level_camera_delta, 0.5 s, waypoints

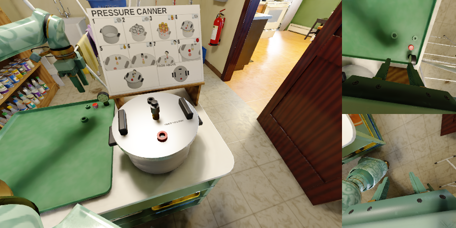R 437 279 34, 0 100 0, 100 0 9, 54. L -371 304 461, 1 100 -2, -18 2 98, 45. Base. Head 21 46. Camera 476, 0 72 70, 100 0 0

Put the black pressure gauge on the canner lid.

R500500500 L519557571501487500500 B500500500
